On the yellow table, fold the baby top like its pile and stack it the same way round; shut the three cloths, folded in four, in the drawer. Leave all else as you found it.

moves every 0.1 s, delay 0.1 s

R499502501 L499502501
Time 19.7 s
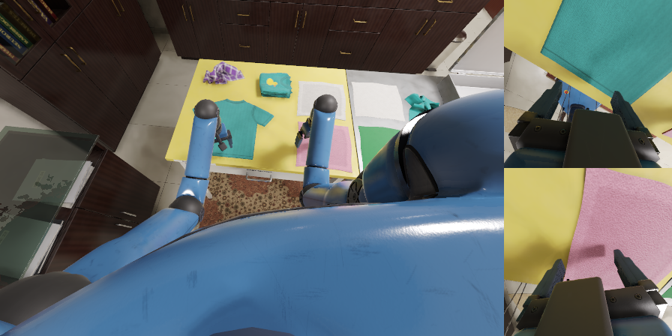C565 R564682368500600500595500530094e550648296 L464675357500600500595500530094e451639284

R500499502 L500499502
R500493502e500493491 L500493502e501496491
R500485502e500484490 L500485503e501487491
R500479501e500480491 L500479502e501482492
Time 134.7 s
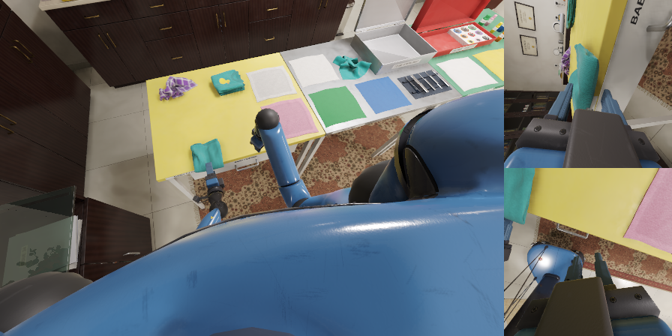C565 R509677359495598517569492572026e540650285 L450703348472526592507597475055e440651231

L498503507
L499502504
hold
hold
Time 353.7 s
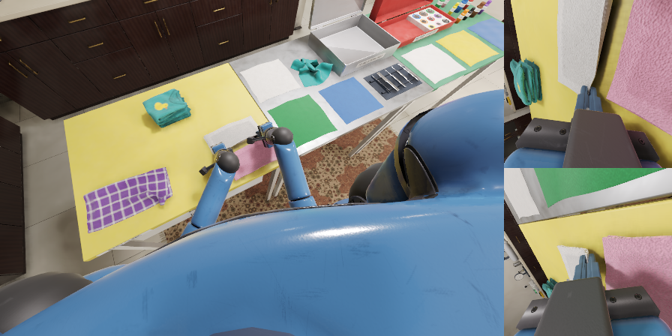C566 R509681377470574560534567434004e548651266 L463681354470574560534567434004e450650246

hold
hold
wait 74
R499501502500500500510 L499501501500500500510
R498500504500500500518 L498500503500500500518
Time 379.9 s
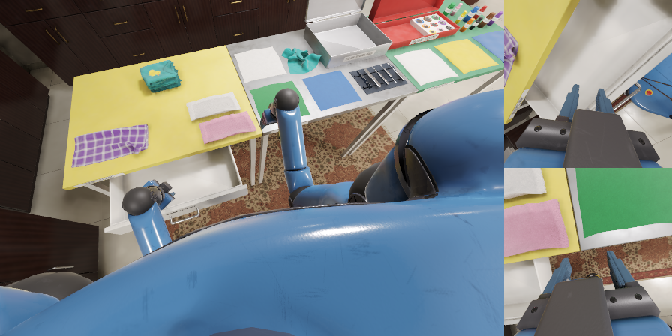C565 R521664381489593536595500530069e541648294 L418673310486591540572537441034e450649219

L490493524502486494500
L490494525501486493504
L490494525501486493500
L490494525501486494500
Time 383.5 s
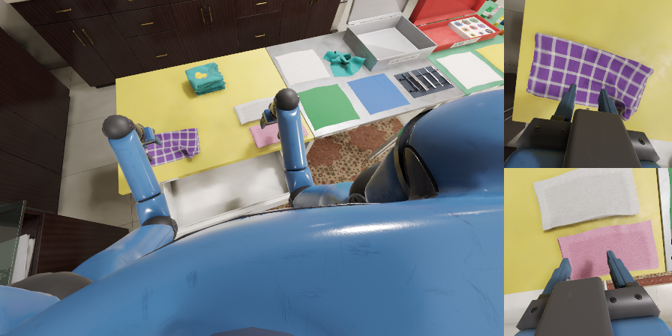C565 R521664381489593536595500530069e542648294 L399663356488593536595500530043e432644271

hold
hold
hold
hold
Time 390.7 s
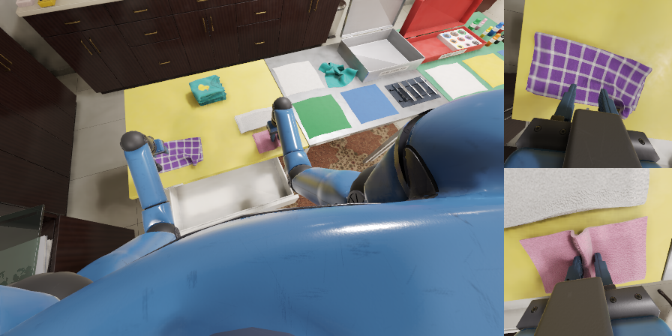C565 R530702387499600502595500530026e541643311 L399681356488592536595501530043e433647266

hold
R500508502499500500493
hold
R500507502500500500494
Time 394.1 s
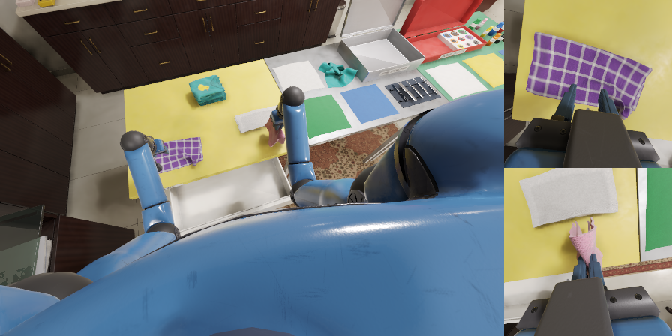C565 R530674383493597523595500530009e542647299 L398681356488592536595501530043e433647266

hold
hold
hold
hold
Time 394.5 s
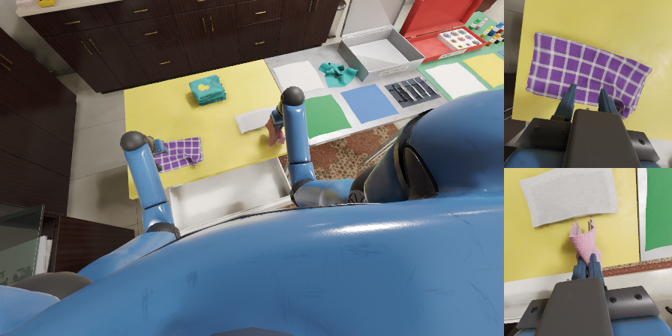C565 R530673383493597523595500530009e542647300 L398681356488592536595501530043e433647266

hold
hold
hold
hold
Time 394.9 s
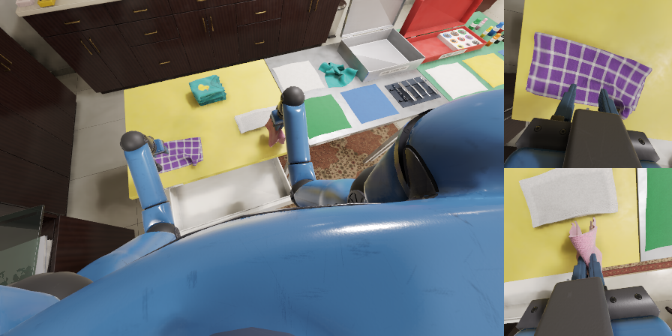C565 R530674383493597523595500530009e542647299 L398681356488592536595501530043e433647266

hold
hold
hold
hold
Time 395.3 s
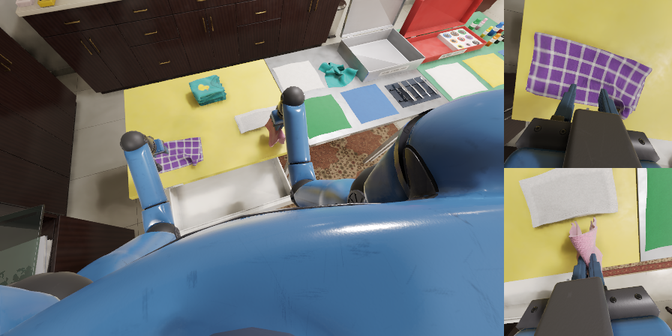C565 R530674383493597523595500530009e542647299 L398681356488592536595501530043e433647266

hold
hold
hold
hold
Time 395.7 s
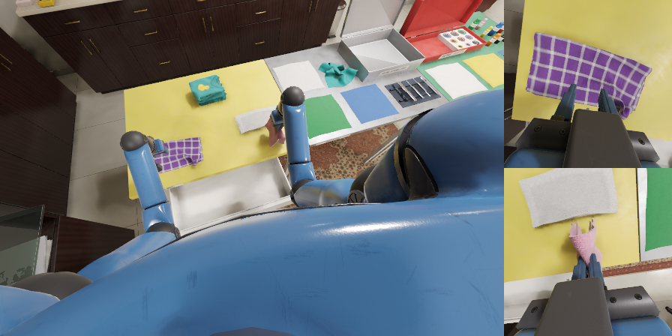C565 R530673383493597523595500530009e542647300 L398681356488592536595501530043e433647266

hold
R499502496502501501500
R499501488505501501500
R500501479507500502500
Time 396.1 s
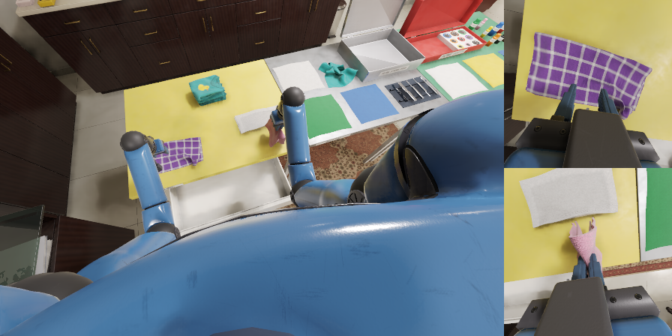C565 R530674382492597524596500529009e543647298 L399682356488592536595501530043e433647266

R500501473509500503500
R500501469509500503500
R500502468509500503500
R501503467508500502500
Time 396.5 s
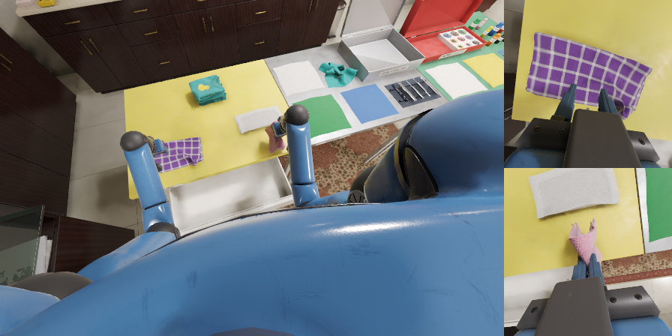C565 R530673371489593536596500529009e545651280 L398681356488592536595501530043e433647266

R501504466507500501500
R501506466506500500500
R502509466505500500500
R502511470504501499500
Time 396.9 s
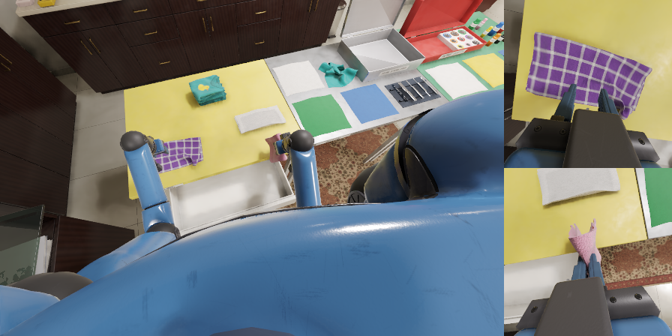C565 R530674355487588546596499529009e548650257 L398681356488592536595501530043e433647266

R501514475502501498500
R501522482497501496500
R501531488492501493500
R500535492489501491500
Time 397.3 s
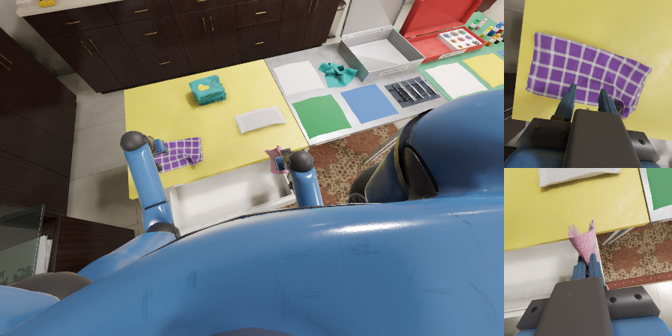C565 R531680344490587548596495528009e552646243 L398681356488592536595501530043e433647267

R500535495488502491500
R501533498488502491500
R501529499489502491500
R500525499489502491500
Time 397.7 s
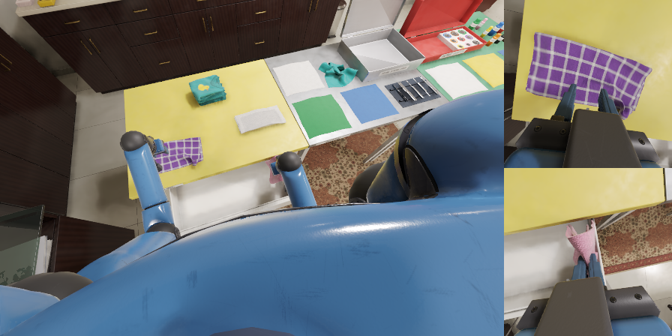C565 R531694340503595532595488528009e553648249 L398681356488592536595501530043e433647266

R500522500490501491500
R500517501492501492500
R500512501494501495500
R499506501497500497500
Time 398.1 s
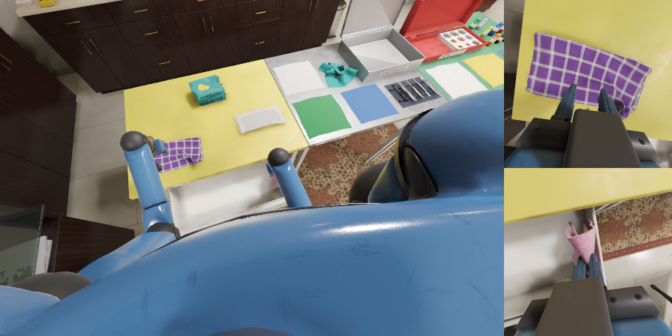C565 R532703340515597517594481528009e551650259 L398681356488592536595501530043e433647266

hold
hold
hold
hold
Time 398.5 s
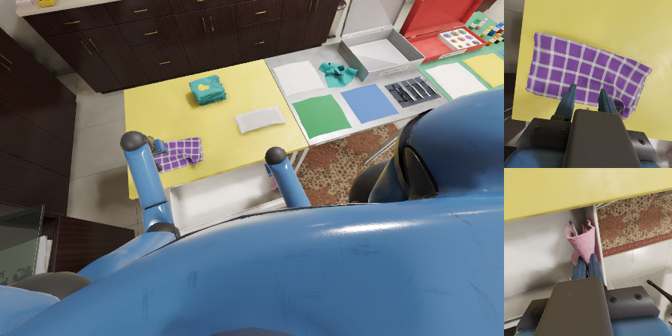C565 R531704340517597515594479528009e550650261 L398681356488592536595501530043e433647266

hold
hold
hold
hold
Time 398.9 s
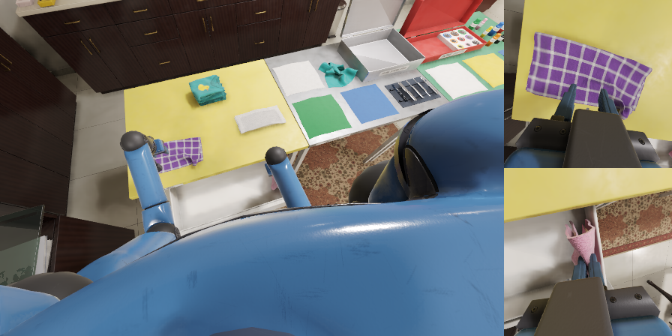C565 R531704340517597515594479528009e550650261 L398681356488592536595501530043e433647266

hold
hold
R500502501
hold
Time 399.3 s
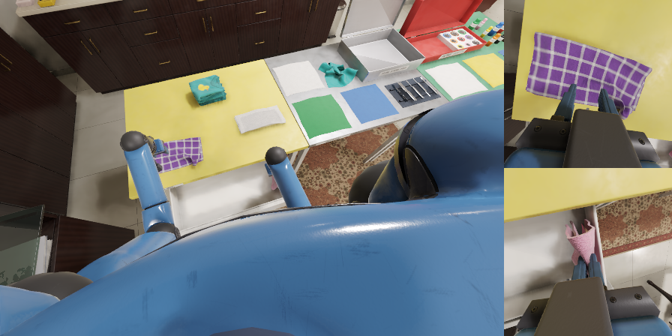C565 R531704340517597515594479528009e550650261 L398681356488592536595501530043e433647266

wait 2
R500502501500500499500
R499505500499500497500
R497508499499501495500
R494510498498501494500
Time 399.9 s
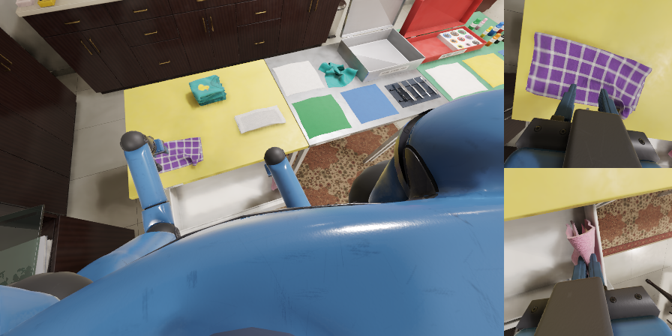C565 R531705339519597514593477528009e550651261 L398681356488592536595501530043e433647266

R492511497498500492500
R489511497499500491500
R486510497500501491500
R485509496500501492500
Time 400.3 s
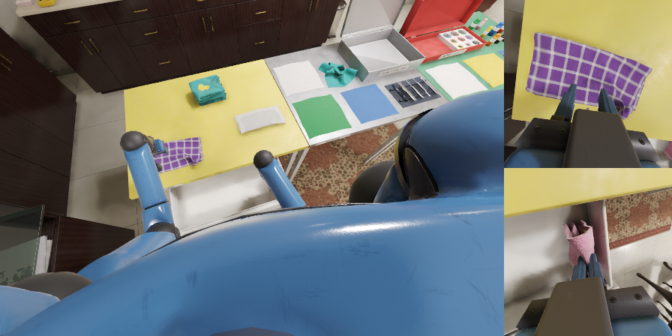C565 R527709338530594512590467528009e550651265 L398681356488592536595501530043e433647266

R485509497500500492500
R486510497501500492500
R486511497502500493500
R487512497502500493500
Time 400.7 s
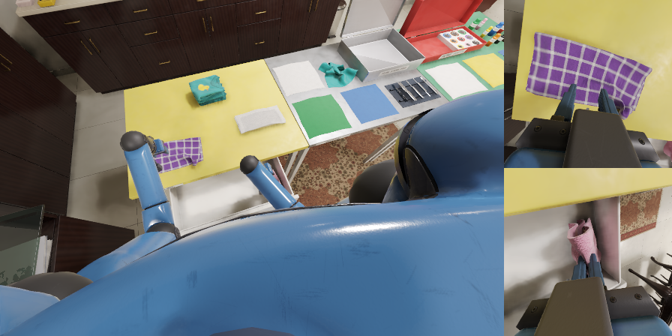C565 R521712336541590513586457527008e547651271 L398681356488592536595501530043e433647266

R487512497502500493500
R487513497502500493500
R488513498502500494500
R489514497502500494500
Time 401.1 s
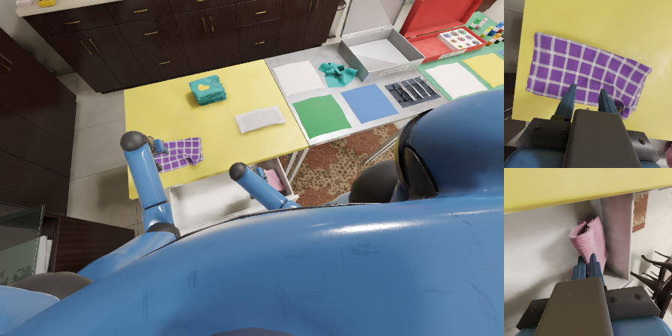C565 R515717334550585516581447525008e543651275 L398681356488592536595501530043e433647266

R489514498502500493500
R489514498502500493500
R489514498502500494500
R489515498502500494500
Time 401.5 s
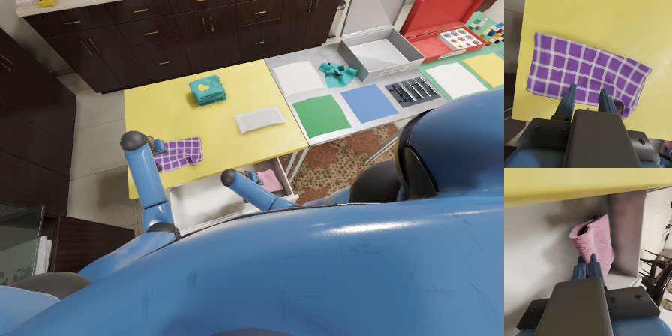C565 R511722333558579518576439523008e536650279 L398681356488592536595501530043e433647266

R488515498501500495500
R488514498501500495500
R490513498501500495500
R492512499501500496500
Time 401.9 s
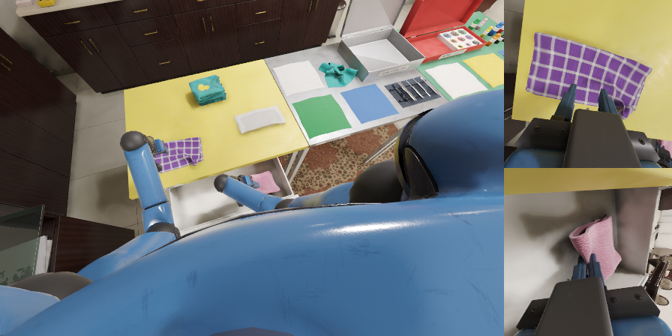C565 R506728331564574520571433522008e528649284 L398681356488592536595501530043e433647266

R493509499
R496506500500500499500
hold
hold
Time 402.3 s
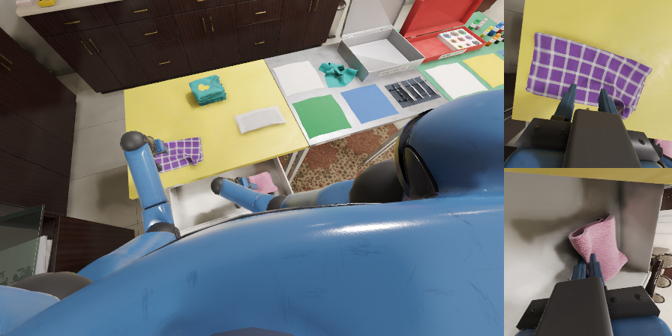C565 R504730331567572521568430521009e522647286 L399681356488592536595501530043e433647266

hold
R501504503500500500509
R503504504500500500514
R504502504
R504500504500500500527
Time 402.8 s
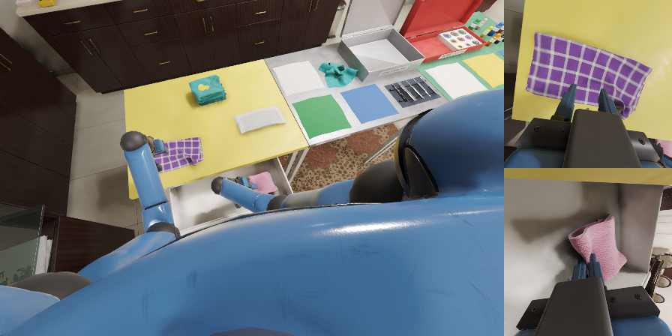C565 R505730331567572521568430521009e522647287 L399681356488592536595501530043e433647266

R501498503499500501500
R495497501499500503504
R486488499499500503500
R480481496499500503500
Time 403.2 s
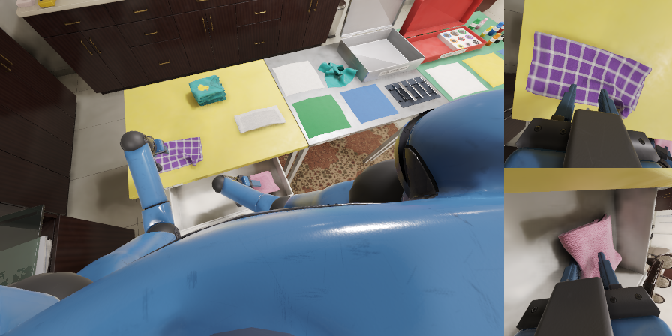C565 R506727332566573521569431522037e525648285 L398681356488592536595501530043e432647266

R485480497500499506500
R493482500501499510504
R499483502501498513500
R501484503501498514500
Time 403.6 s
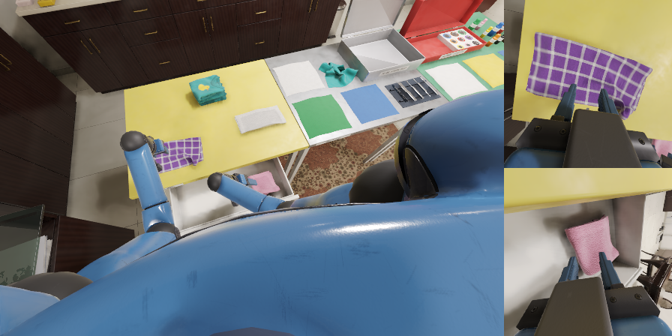C565 R500718330558579521575438522041e530649282 L399681356488592536595500530043e433647266

R501485503502498514500
R501486504502498514503
R502488504502498513500
R503489505502498512500
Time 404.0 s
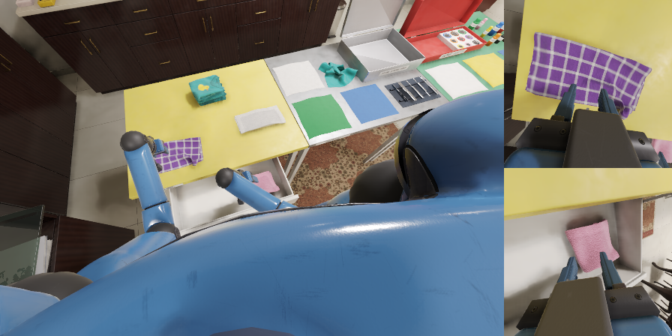C565 R500710331539589525586455524044e542651275 L398681356488592536595501530043e433647266

R503492505501498510500
R503496504501499507500
R501499503501499504500
hold
